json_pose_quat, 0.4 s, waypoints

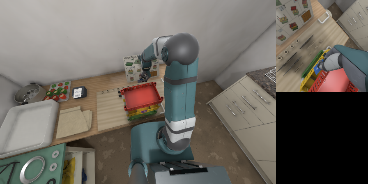R 519 112 308, -15 59 -80, 9 -79 -60, 0, tips 21 54 116, 20 41 64, 5 41 112. Base. Head -4 58. Camera 9 169 935, 53 -3 -84, -6 -100 0
{"arm": {"position": [0.519, 0.112, 0.308], "rotation": [0.313, -0.946, -0.065, 0.055], "gripper": 0.000, "thumb": [0.021, 0.054, 0.116], "index": [0.020, 0.041, 0.064], "middle": [0.005, 0.041, 0.112]}, "base": [0.000, 0.000, 0.000], "head": [-0.064, 1.006]}

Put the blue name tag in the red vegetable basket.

{"arm": {"position": [0.453, 0.108, 0.369], "rotation": [0.318, -0.946, -0.057, 0.024], "thumb": [0.019, 0.056, 0.114], "index": [0.020, 0.041, 0.065], "middle": [0.006, 0.038, 0.110]}}
